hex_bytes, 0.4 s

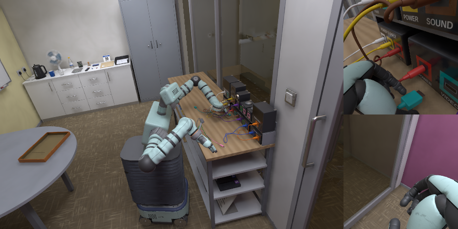R 128 771 927, 49 85 19, 37 0 -93, 13, tips 14 21 90, 14 57 91, 5 37 62. L 361 991 1647, 54 84 1, 2 0 -100, 17, tips 13 -17 104, 14 -58 105, 5 -36 62. Base. Camera 1013, -7 49 87, 99 13 0

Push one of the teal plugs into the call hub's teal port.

8047FD801800800800D6D8008008008008008008008008008018878398057AD7EBC1F8008008007F77E87FE800800800800800800
